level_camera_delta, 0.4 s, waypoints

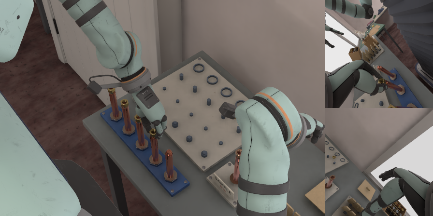R 190 730 488, 0 100 0, 80 0 60, 81, tips 13 -10 103, 18 89 104, 3 90 105. L -58 881 646, 0 100 0, -70 0 71, 5, tips 14 -28 105, 13 -52 105, 6 -37 54. Base. Camera 998, -3 78 63, 100 4 0

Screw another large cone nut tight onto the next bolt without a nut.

R499500500500500500500t500500500 L500500499500533500495t501489497i502510497m500500499 B500500500
